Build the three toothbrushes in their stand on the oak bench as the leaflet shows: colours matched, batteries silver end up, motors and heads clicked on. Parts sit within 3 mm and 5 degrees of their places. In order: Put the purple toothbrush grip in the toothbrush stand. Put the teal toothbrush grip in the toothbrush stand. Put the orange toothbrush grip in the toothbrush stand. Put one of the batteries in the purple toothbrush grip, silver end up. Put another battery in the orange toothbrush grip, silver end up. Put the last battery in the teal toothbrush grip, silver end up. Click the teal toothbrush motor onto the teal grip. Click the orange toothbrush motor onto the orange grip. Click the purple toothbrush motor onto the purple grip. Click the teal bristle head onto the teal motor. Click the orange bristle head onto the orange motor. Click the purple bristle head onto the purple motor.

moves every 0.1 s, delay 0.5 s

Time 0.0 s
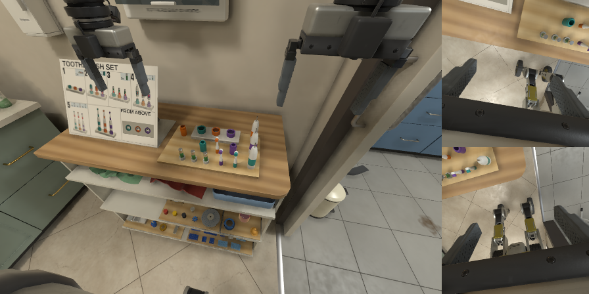C544 R540536310500600500598500478110e595488264 L439545345500600500598500479110e400488284

hold
B501500496
B504500485
B508500471
L502500501 B511500458
B514499446
R501500500 B517499437
R502500500 B518499431
L501501501 B519499429
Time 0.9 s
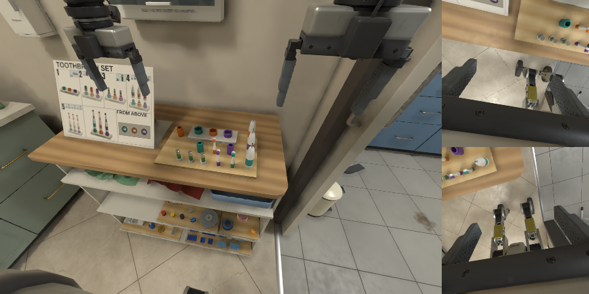C544 R540536310500600500598500478110e595488265 L439545345500600500598500479110e399488283

B519499429
R500500499 B518499432
B516499439
B513499448
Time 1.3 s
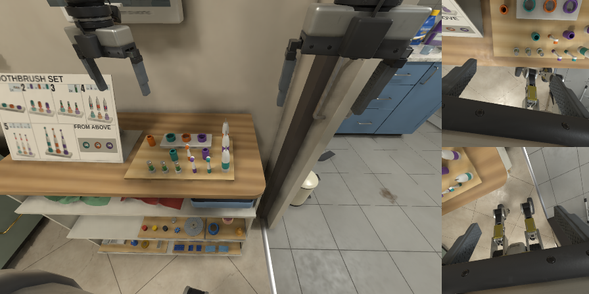C544 R540536310500600500598500478110e594488266 L439545345500600500598500479110e398488281

B510499459
L499499499 B507499473
R499500500 B504500487
R498500500 L498500499
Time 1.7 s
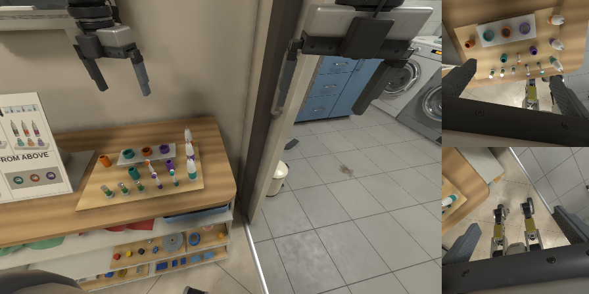C544 R540536310500600500598500478110e595488264 L439546345500600500598500479110e400488284

hold
hold
hold
hold
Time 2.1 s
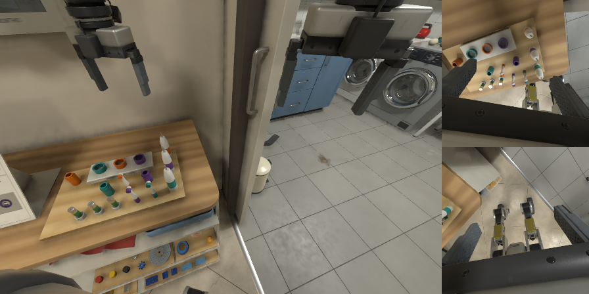C544 R540536310500600500598500478110e595488264 L439545345500600500598500479110e400488284

hold
L500503490500498500460
L501507481500496500460
L501514477500498500460
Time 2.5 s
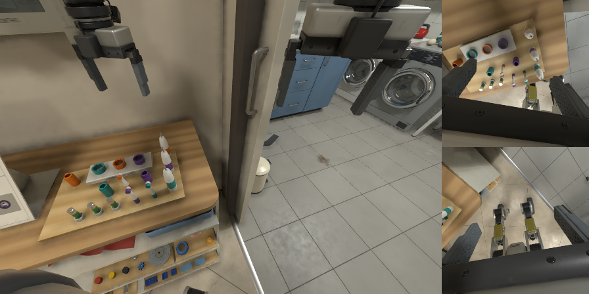C544 R540536310500600500598500478110e595488264 L439545345500600500598500479110e400488284

L501523476500501500465
L501533477
L501540479500498500500
L501544482500494500500
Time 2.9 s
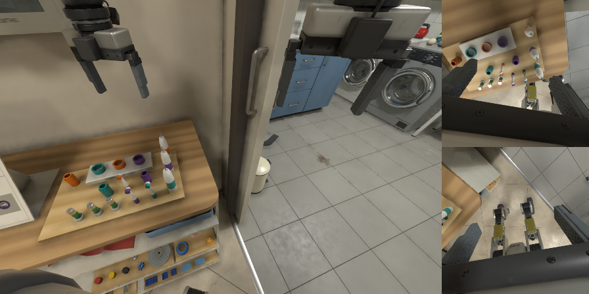C544 R540536310500600500598500478110e595488264 L439547341500600500598500481077e397488282

L501545486500490500500
L501546489500485500500
L501546491500482499500
L500546494500482499500
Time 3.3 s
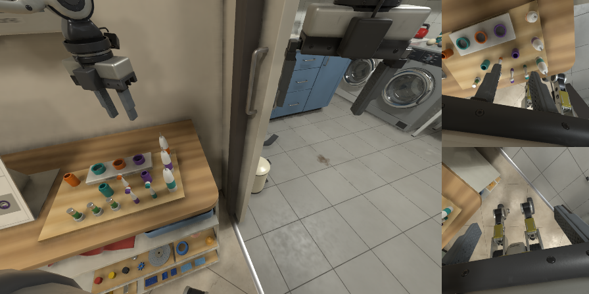C544 R540536310500600500598500478110e595488264 L440558332500600500598500481042e393492279

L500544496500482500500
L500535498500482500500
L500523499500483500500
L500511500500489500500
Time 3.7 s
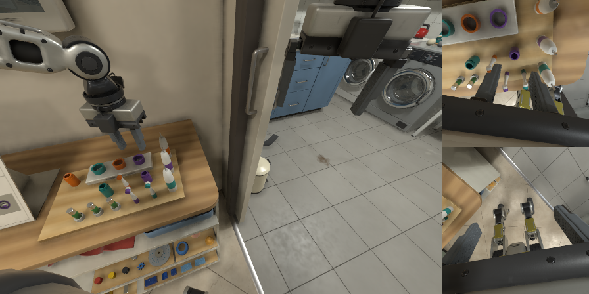C544 R540536310500600500598500478110e595488264 L440579326500600500600500500042e390497280

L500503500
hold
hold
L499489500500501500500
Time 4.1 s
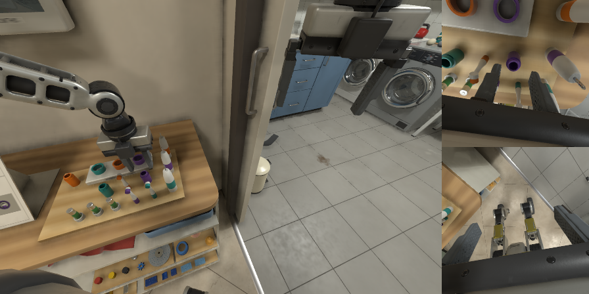C544 R540536310500600500598500478110e595488264 L440596324500600500596500527042e393500287

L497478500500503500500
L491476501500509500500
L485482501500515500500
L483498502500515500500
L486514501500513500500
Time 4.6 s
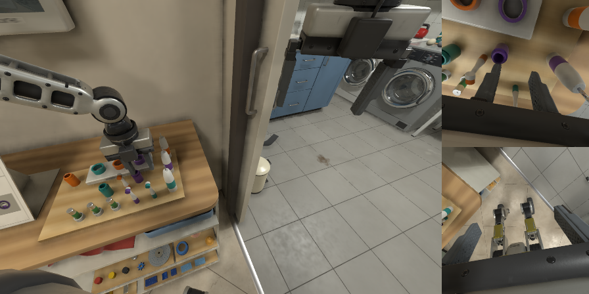C544 R540536310500600500598500478110e595488264 L440598324500600500594500533042e394501288

L492522501500508500500
L497523501
L500514500
hold
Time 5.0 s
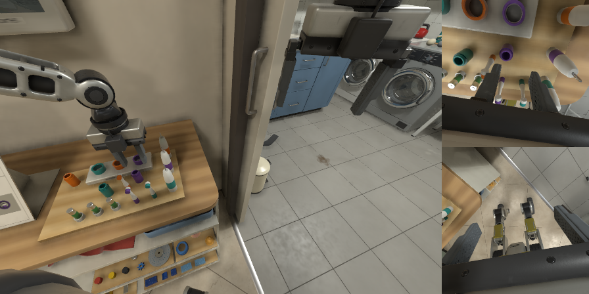C544 R540536310500600500598500478110e595488264 L436588325500600500598500517042e388501281

L500500500500500500500
L500500500
L500502500
L500510500
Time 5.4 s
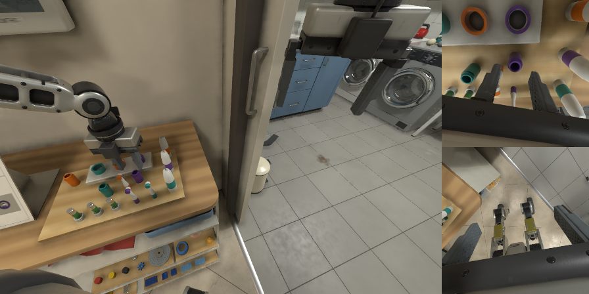C544 R540536310500600500598500478110e595488264 L432596325500600500600500508042e388504282

L500518500
L500520500
L500517500
L500509500
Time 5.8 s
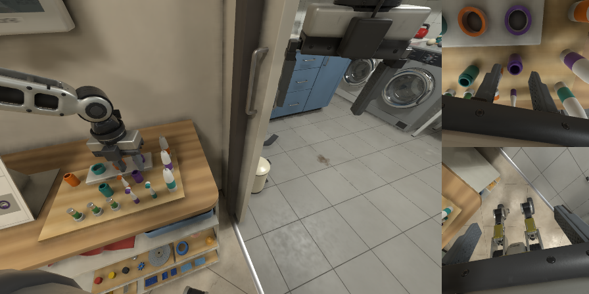C544 R540536310500600500598500478110e595488264 L433598325500600500600500508042e388504283

hold
hold
L500500500500500500460
L500500500500500500460
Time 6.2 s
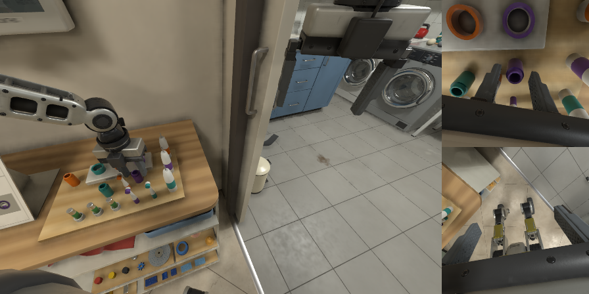C544 R540536310500600500598500478110e595488264 L432606325500600500600500508042e390507287

L500500500500500500465
hold
L500498500
L500488500
L499477501500499500500
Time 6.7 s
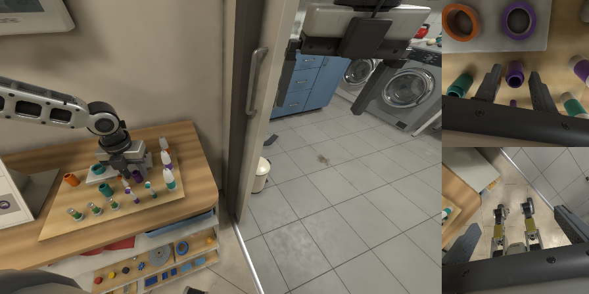C544 R540536310500600500598500478110e595488264 L432606325500600500600500508025e390507287

L498473508500495500500
L496475517500491500500
L493482527500487500500
L492489533500484500500
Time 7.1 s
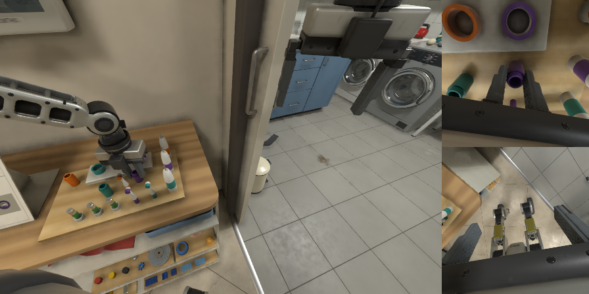C544 R540536310500600500598500478110e595488264 L432604325500600500600500508025e389506286

L493501529500487500500
L495509521500493500500
L497507511
hold
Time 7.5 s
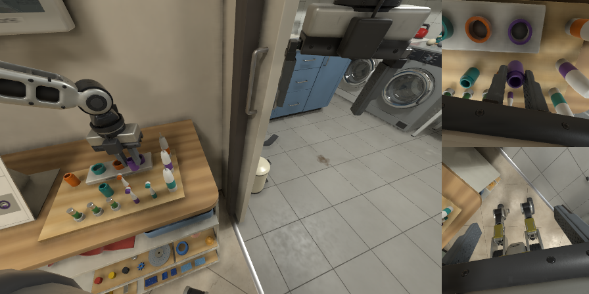C544 R540536310500600500598500478110e595488264 L431594332500600500598499521025e390503284

L500500500
hold
L500501500
L500503500
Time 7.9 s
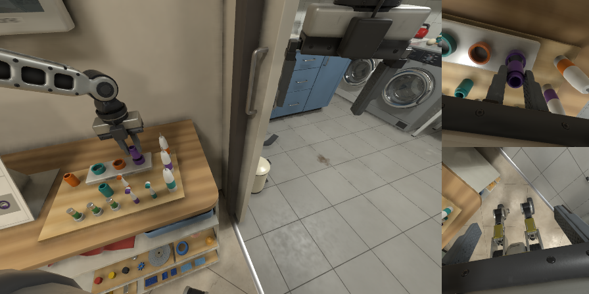C544 R540536310500600500598500478110e595488264 L428595341500600500594500533025e393504289

L500505500
L500506500
L499507500
L499509500
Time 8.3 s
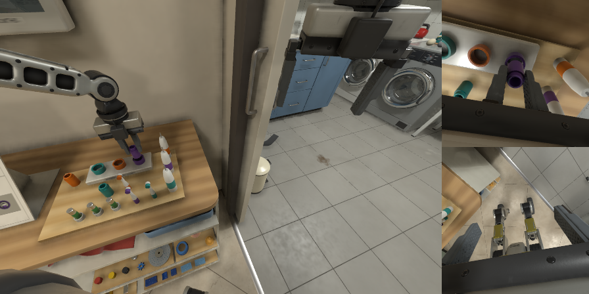C544 R540536310500600500598500478110e595488264 L428595342500600500594500533025e394504290

L500510500
L500509500
L500507500
hold
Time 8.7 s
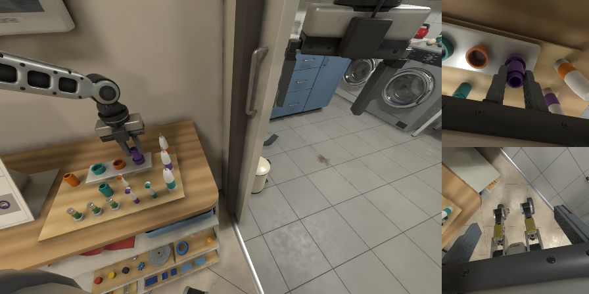C544 R540536310500600500598500478110e595488264 L428598342500600500594500533025e394505291

L500501500
hold
hold
L500501500500500500515
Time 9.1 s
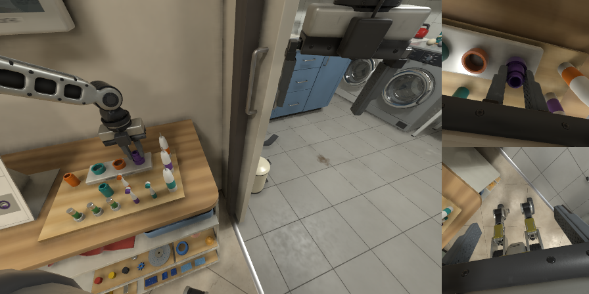C544 R540536310500600500598500478110e595488264 L428602342500600500594500533025e395506292

hold
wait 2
L500494500
L500483500
L498474496
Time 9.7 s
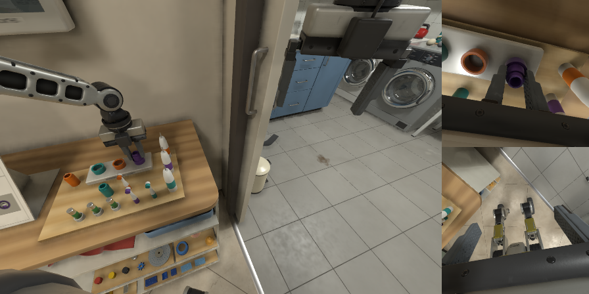C544 R540536310500600500598500478110e595488264 L428602342500600500594500533039e395506292

L494472488
L489475477
L483481468
L483489466499500501503
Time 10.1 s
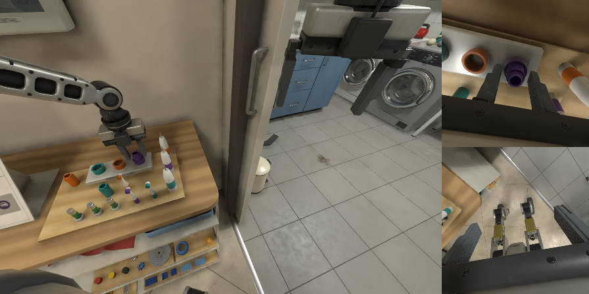C544 R540536310500600500598500478110e595488264 L428599342500600500594500533040e394505291

L487496472e476525470
L489500478e478530472
L490502479500500500500e485521475
L490504479e493502479
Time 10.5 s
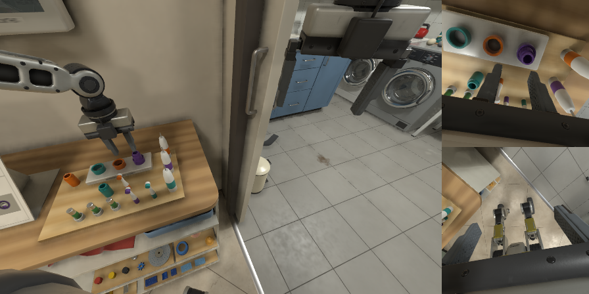C544 R540536310500600500598500478110e595488264 L423588332500600501594499533040e385504278

L489511478
L489518477
L492522484
L497522494
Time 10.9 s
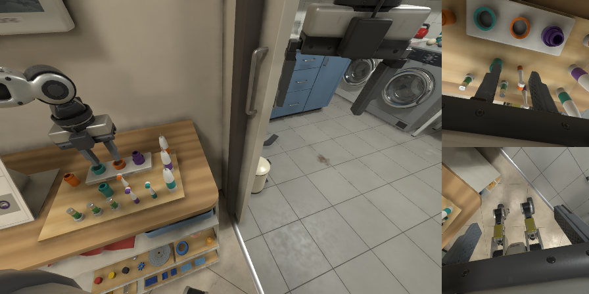C544 R540536310500600500598500478110e595488264 L418587321500600501594500533043e376515265

L500514499
hold
hold
L499510500
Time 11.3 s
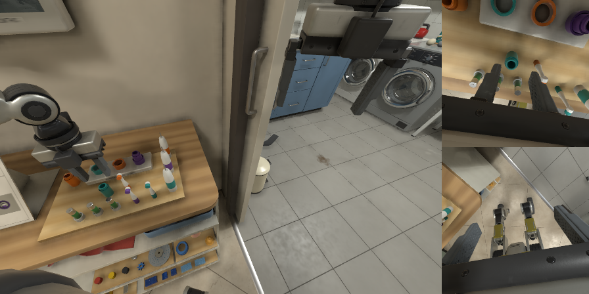C544 R540536310500600500598500478110e595488265 L414594313500600501594500533043e376509259

L499520501
L499521501
L500517500
L500510499
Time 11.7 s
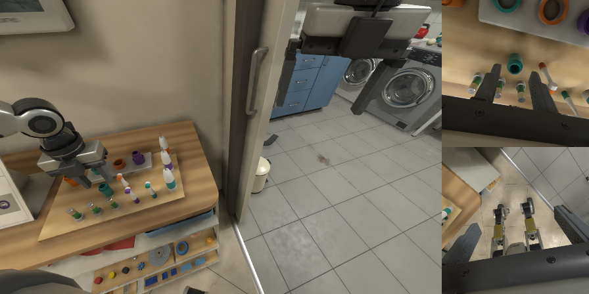C544 R540536310500600500598500478110e595488264 L414597313500600500594500533043e375511260

hold
hold
L500500500500500500460
L500500500500500500460
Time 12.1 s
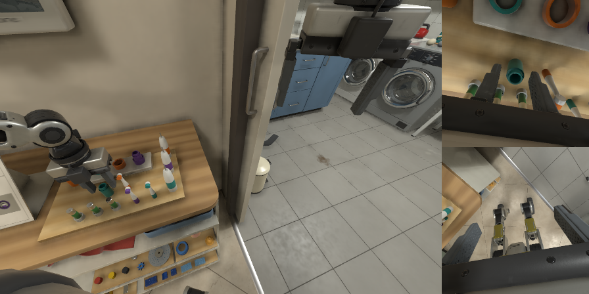C544 R540536310500600500598500478110e595488264 L414606313500600500594500533043e374518262

L500500500500500500465
hold
L500498501
L499490502
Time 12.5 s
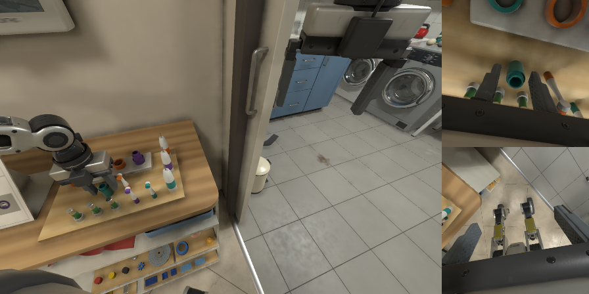C544 R540536310500600500598500478110e595488264 L413607313500600500594500533043e374518262

L497482503
L494478507
L490478513
L484480521
L480484526
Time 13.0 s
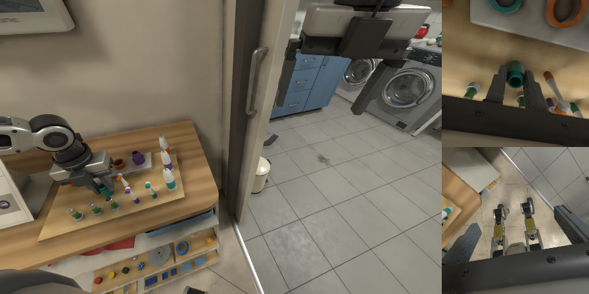C544 R540536310500600500598500478110e595488264 L413606313500600500594500533025e374517262

L479490528
L480497527
L483505520
L488510513e500541503
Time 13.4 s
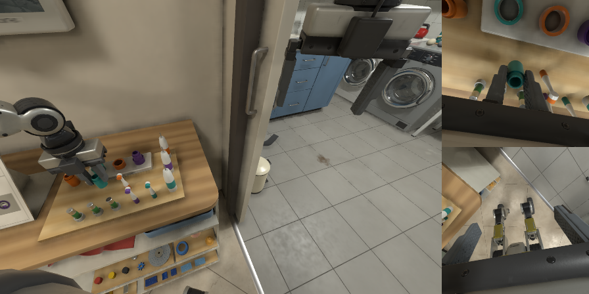C544 R540536310500600500598500478110e595488264 L410596317500600500594500533025e375514261

L495507507e501525502
L499502502
hold
hold
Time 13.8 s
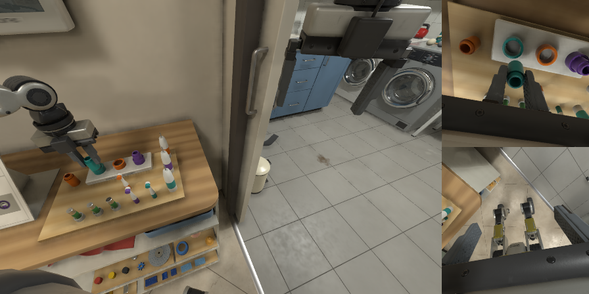C544 R540536310500600500598500478110e595488264 L402592328500600500594500533025e374524263

L500503500
L500507500
L500508500
L500507500
